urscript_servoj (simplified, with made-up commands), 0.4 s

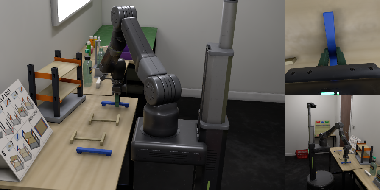R joints 57 65 73 -1 42 -55, 315 -519 806, -1 0 -100, -3 -100 0, 19. Torso joints 525. Base. Camera 36 1462 1669, 7 -92 -37, -100 -8 3
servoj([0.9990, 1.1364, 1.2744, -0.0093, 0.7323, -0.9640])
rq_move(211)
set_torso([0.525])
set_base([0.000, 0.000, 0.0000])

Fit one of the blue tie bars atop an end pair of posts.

servoj([0.9985, 1.0512, 1.2888, -0.0086, 0.8033, -0.9647])
rq_move(254)
set_base([0.000, 0.000, 0.0001])
